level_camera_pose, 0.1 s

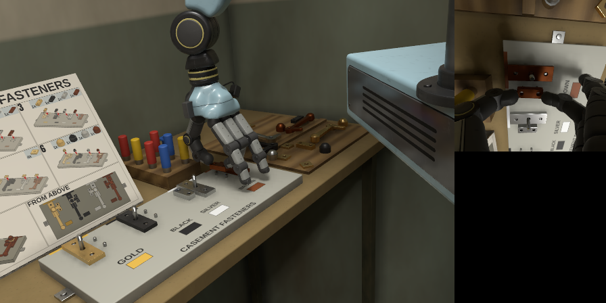R -56 353 861, 5 100 -4, 75 -7 -66, 37, tips 0 -32 158, 30 95 176, 0 29 160, -30 95 176. Base. Camera 401, -4 35 93, 99 11 0
R486588465505600496575493434037t500500500i500500500m500500500r500500500 B500500500

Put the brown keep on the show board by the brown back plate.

R486590465505600496575493434022t500508497m500487495
